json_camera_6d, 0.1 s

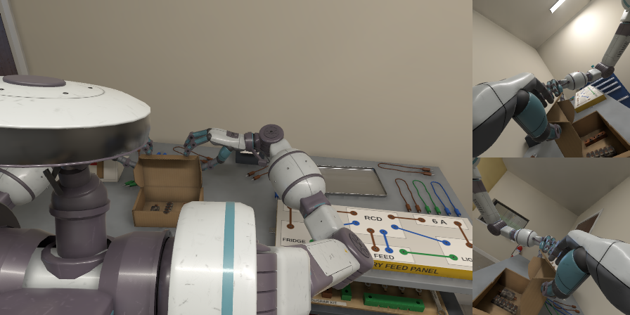R -129 3 1221, -75 55 37, -66 -65 -37, 56, tips 22 19 153, 30 96 155, 6 96 155. L -316 -2 1216, 72 58 39, -70 62 36, 55, tips 21 -20 153, 30 -96 154, 6 -96 154. Base. Camera 1711, 3 -85 -53
{"right": {"position": [-0.129, 0.003, 1.221], "rotation": [-0.036, 0.521, -0.853, -0.659, -0.654, -0.372], "gripper": 0.056, "thumb": [0.022, 0.019, 0.153], "index": [0.030, 0.096, 0.155], "middle": [0.006, 0.096, 0.155]}, "left": {"position": [-0.316, -0.002, 1.216], "rotation": [0.035, 0.528, -0.848, -0.697, 0.622, 0.358], "gripper": 0.055, "thumb": [0.021, -0.020, 0.153], "index": [0.030, -0.096, 0.154], "middle": [0.006, -0.096, 0.154]}, "base": [0.000, 0.000, 0.000]}

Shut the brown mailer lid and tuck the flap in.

{"right": {"position": [-0.137, 0.019, 1.214], "rotation": [-0.037, 0.523, -0.852, -0.658, -0.654, -0.373], "gripper": 0.056, "thumb": [0.022, 0.020, 0.153], "index": [0.030, 0.096, 0.155], "middle": [0.006, 0.096, 0.155]}, "left": {"position": [-0.309, 0.015, 1.210], "rotation": [0.036, 0.529, -0.848, -0.697, 0.621, 0.358], "gripper": 0.055, "thumb": [0.021, -0.020, 0.153], "index": [0.030, -0.096, 0.154], "middle": [0.006, -0.096, 0.155]}, "base": [0.000, 0.000, 0.000]}
